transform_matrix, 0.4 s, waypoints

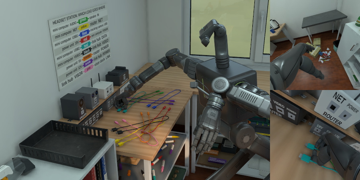R 411 -577 -3, 12 12 -99, 68 -74 -1, 2, tips 17 35 106, 18 60 108, 6 43 74, -10 40 67, -22 39 60. L 396 338 271, 35 -21 -91, -52 -85 0, 96, tips 15 12 123, 21 -106 124, 4 -106 125, -13 -107 122, -28 -104 102. Base. Camera 935 1231 907, -31 -87 -38, -93 35 -6
right matrix: 0.727 0.676 0.120 0.411 0.665 -0.737 0.118 -0.577 0.168 -0.006 -0.986 -0.003; gripper: 0.002; thumb: 0.017 0.035 0.106; index: 0.018 0.060 0.108; middle: 0.006 0.043 0.074; ring: -0.010 0.040 0.067; little: -0.022 0.039 0.060
left matrix: 0.779 -0.522 0.347 0.396 -0.477 -0.853 -0.214 0.338 0.407 0.002 -0.913 0.271; gripper: 0.096; thumb: 0.015 0.012 0.123; index: 0.021 -0.106 0.124; middle: 0.004 -0.106 0.125; ring: -0.013 -0.107 0.122; little: -0.028 -0.104 0.102
base: 0.000 0.000 0.000

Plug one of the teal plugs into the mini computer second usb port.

right matrix: 0.727 0.676 0.121 0.411 0.666 -0.737 0.117 -0.577 0.168 -0.004 -0.986 -0.003; gripper: 0.000; thumb: 0.018 0.044 0.101; index: 0.020 0.048 0.102; middle: 0.006 0.043 0.073; ring: -0.010 0.040 0.065; little: -0.021 0.039 0.059
